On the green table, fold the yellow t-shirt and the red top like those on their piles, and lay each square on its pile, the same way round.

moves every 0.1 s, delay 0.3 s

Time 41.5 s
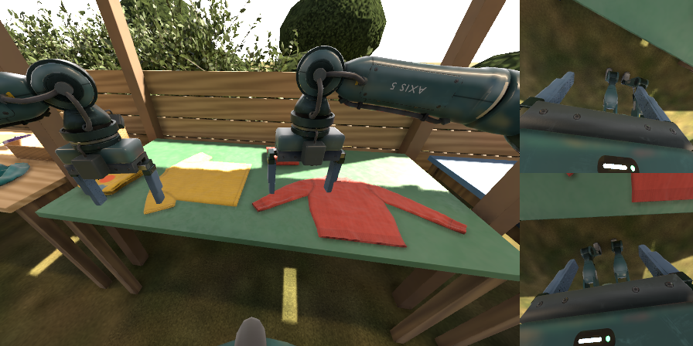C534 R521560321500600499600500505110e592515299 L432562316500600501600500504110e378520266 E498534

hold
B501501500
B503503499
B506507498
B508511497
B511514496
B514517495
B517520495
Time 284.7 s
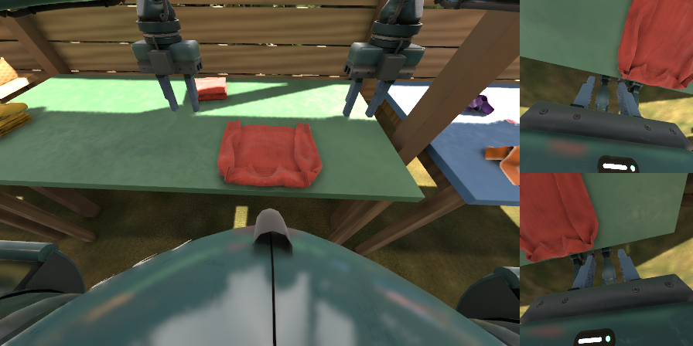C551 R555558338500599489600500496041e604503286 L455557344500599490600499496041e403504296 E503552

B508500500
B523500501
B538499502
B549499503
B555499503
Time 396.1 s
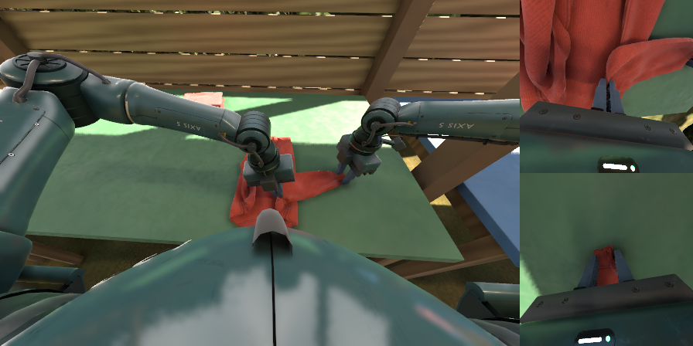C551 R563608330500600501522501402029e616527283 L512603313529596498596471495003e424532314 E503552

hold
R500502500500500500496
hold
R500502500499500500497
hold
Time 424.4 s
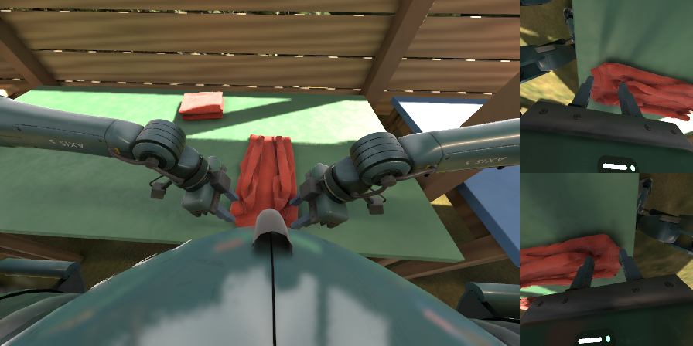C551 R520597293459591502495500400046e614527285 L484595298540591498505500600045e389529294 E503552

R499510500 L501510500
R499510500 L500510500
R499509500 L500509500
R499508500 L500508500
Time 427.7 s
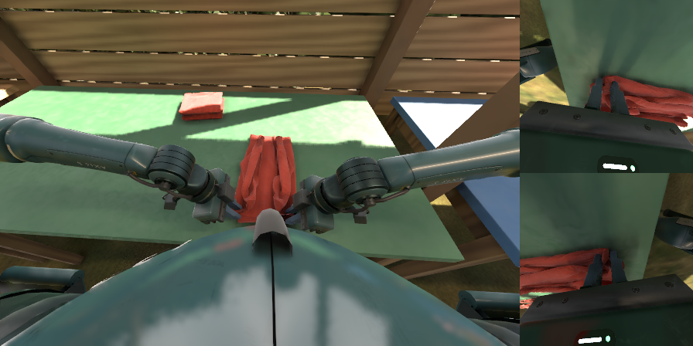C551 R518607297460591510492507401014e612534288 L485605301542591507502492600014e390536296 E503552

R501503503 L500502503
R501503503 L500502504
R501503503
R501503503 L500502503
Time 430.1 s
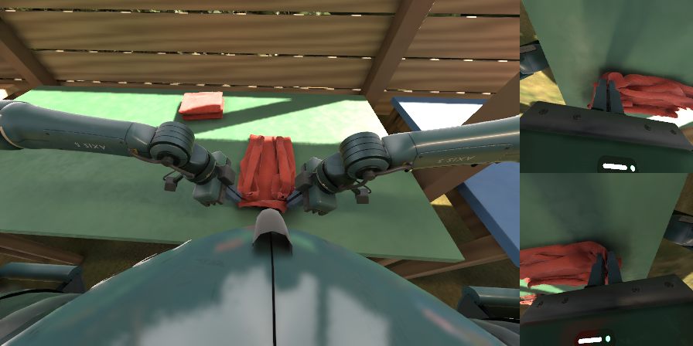C551 R519600305460591508494506400005e613529287 L485599309541591504505493600003e391532296 E503552

R501490511498500500500 L501490511498500500500
R501489512 L501489511498500500500
R501489512498500500500 L501489512498500500500
R501489512497500500500 L501489513498500500500e505493503
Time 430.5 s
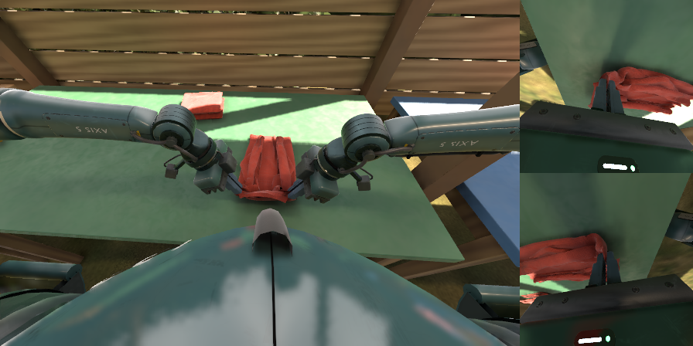C551 R520595310460592505494503400004e612527287 L485594314541591501505496600003e392530296 E503552

R501489512497500500500 L502490513497500500500
R501489513497500500500 L502490512497500500500
R501490513497500500500 L501490512497500500500
R501490513497500501500 L501489513497500500500
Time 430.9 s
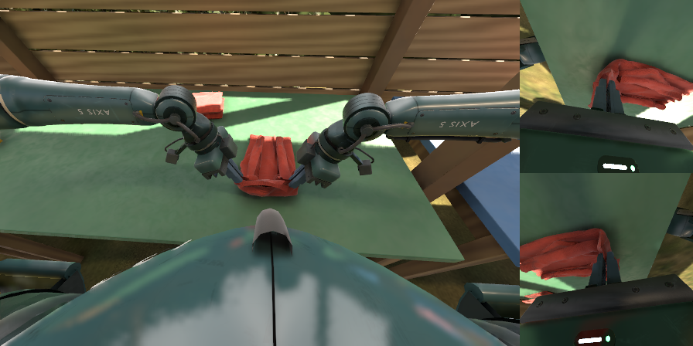C551 R520591314460592502495500400004e611526288 L486589319541591498505500600003e393528298 E503552

R502491512497501501500e496494502 L501491513497500501500
R502492512497501500500e494495504 L501492512497500501500
R501493512497500500500 L501493512497500500500
R501494511497500500500 L501494512497500500500
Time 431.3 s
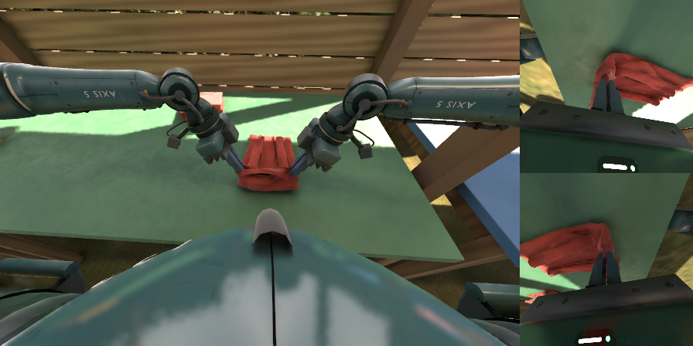C551 R521587320459591498494495400004e610524289 L486585324540591494505505600003e396527299 E503552

R501495511497500500500 L502495511497500500500
R501496510497500500500 L502495510497500500500
R501497509497500500500 L501496510498500500500
R501497509497500500500 L501497509498500500500
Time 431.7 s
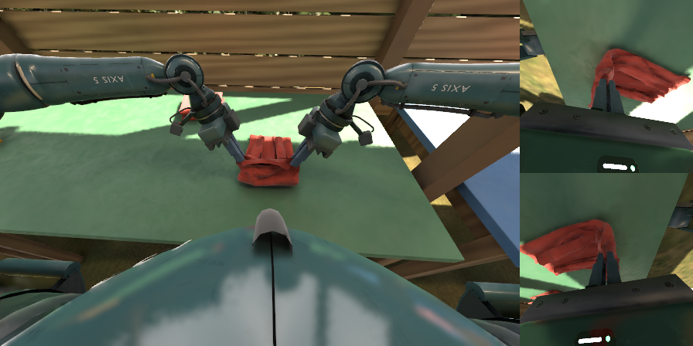C551 R521584325459591493494490401004e608524291 L487582329540591489505509599003e399526301 E503552

R501497509498500500500 L501498509498500500500
R501497509498500500500 L501498509497500500500
R501498509498500500500 L500498508
R501498508498500500500 L501498507498500500500
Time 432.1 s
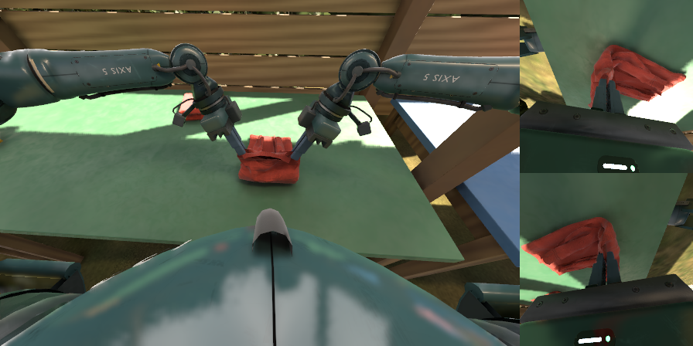C551 R521582329459591490494486401004e606525293 L487581333540590486505513599003e401527303 E503552

R501499504 L501499504
hold
hold
hold
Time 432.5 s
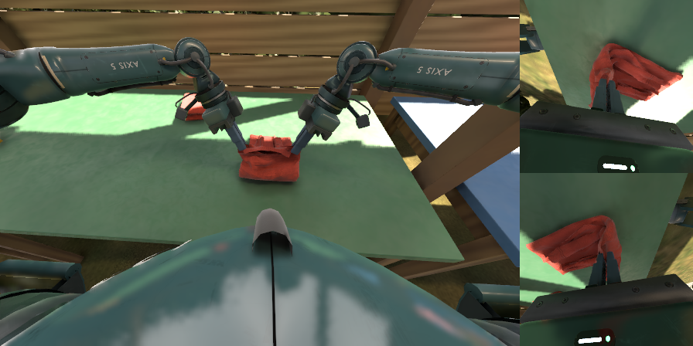C551 R522581332459590487494484402004e604525294 L488580336540590483505516599003e403527305 E503552

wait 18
R501500499 L501500499 B500501500
R502500497 L502500497 B502502500
R503500495 L502500494 B505503500
R504500493 L503500493 B507504499
R505500492 L505500492 B508506499
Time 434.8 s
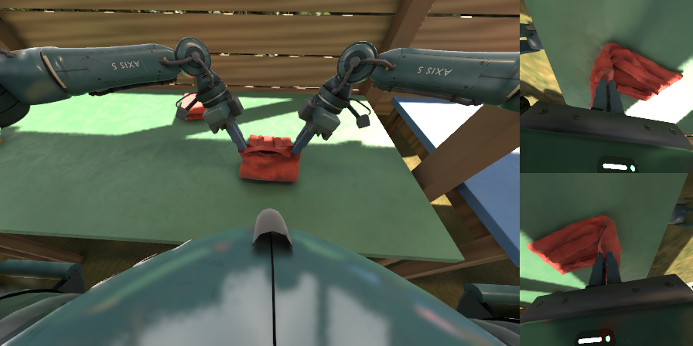C551 R522582332459590487494484401004e605525294 L488580336540590484505516599003e403527305 E503552

R506500490 L506500490 B509507499
R506500489 L506500488 B511507499
R507500487 L507500487 B512508499
R508500487 L507500487e502494500 B512509499
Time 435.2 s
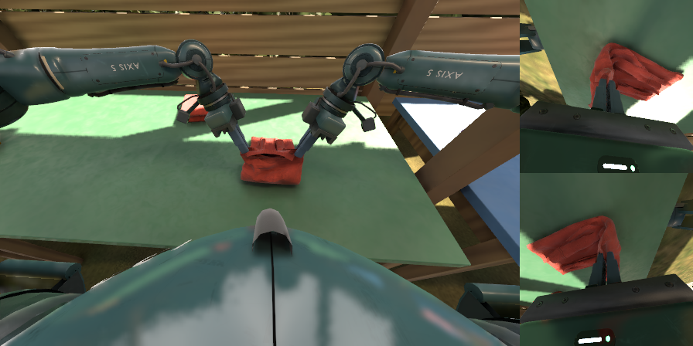C551 R524582328459590488494484401004e608525291 L490580332540590484505516599003e403527305 E503552

R507500487 L507500487 B513509499
R507500487499499500500 L507500486500499500500 B513509500
R508500487e509497490 L508500487 B512508500
R507500487 L507500487 B512508499
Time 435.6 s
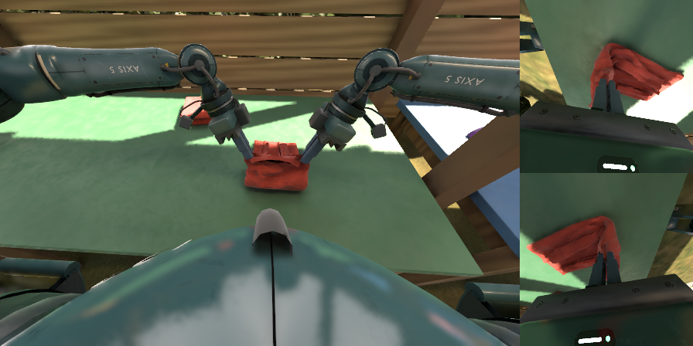C551 R528581322459590487494484401004e613525286 L494580326540590484505516599003e404525304 E503552

R507500488 L507499487 B511508499
R506501490500500500500 L506500489 B510507499
R505500490 L505500491 B509506499
R505499492 L505500492 B508505499
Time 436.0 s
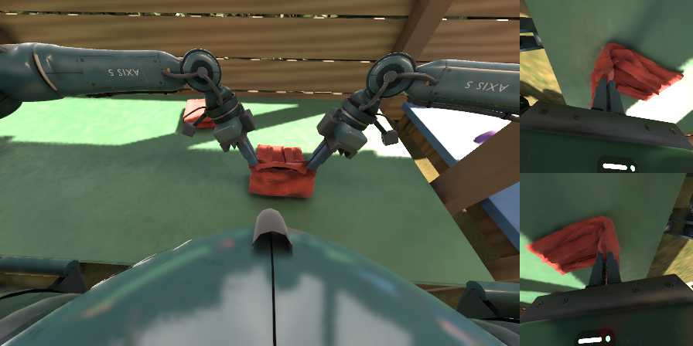C551 R531581317459590487495483402004e616525283 L496580321540590484504515599003e404524305 E503552

R504500494 L503500494 B506504500
R502500496 L502500496 B504503500
R501500497
hold
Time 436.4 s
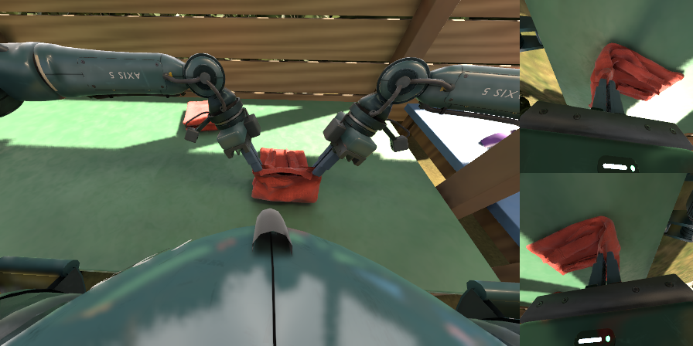C551 R533581313459590487495483402004e618525280 L499580317540590484504516599003e405523305 E503552

hold
hold
L500500500
hold
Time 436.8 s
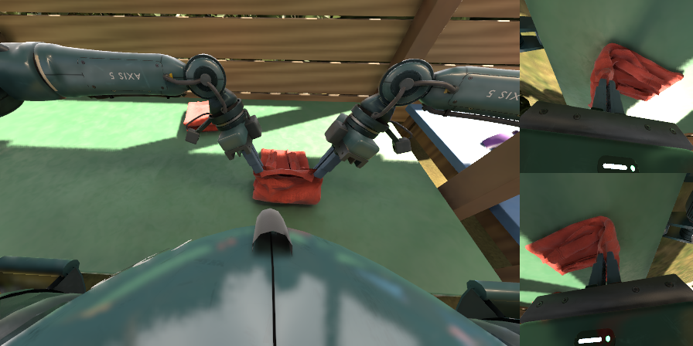C551 R533581313459590487495483402004e619525279 L499580317540590484504516599003e405523305 E503552

hold
R500500503498500500500 L500501503499500500500
R501501506497500500500 L501501507497500500500
R501502508496500500500 L501502509496500500500
R500502508496500501500 L501502509496500500500
R500502509496500501500 L501502509496500500500
R501502509496500500500 L501502509495500500500
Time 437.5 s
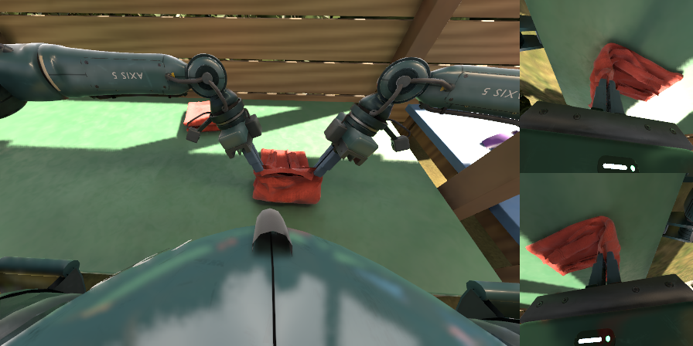C551 R533582314459590484495480402004e617525281 L499580319540590482504518598003e407525306 E503552

R501503510496500500500 L501504510495500501500
R501503510495500501500 L501504511495500501500
R501504511494500501500 L501504512495500500500
R500505512494500500500 L501505513494500500500
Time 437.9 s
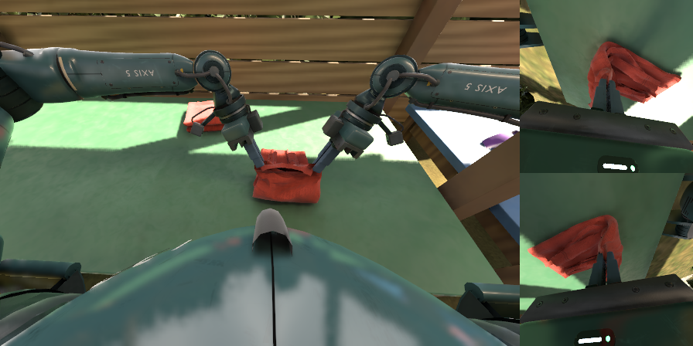C551 R533583318459588478495474403004e615527284 L499581323540588475504525597003e409527308 E503552

R501506512494500500500 L500506513494500501500
R501507512494500500500 L501507513494500501500
R501507513494500500500 L501508513493500500500
R500509513494500500500 L501509514493500500500
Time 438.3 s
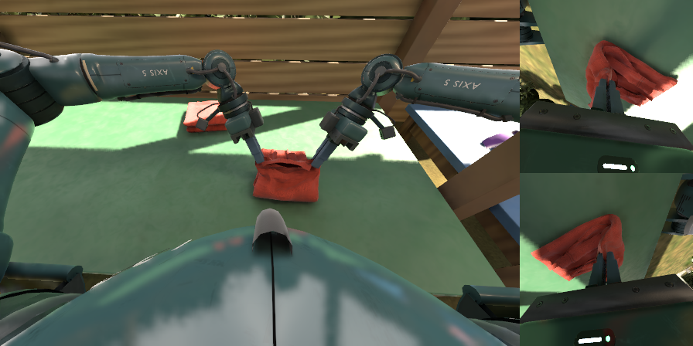C551 R534585324458585470496465407004e611529289 L500583329539586467504534594003e414530310 E503552

R500510512493500500500 L501510513494500500500
R501510511493500501500 L501510513494500500500
R501510511494500501500 L500510512494500501500
R501511511495500500500 L500510511494500501500
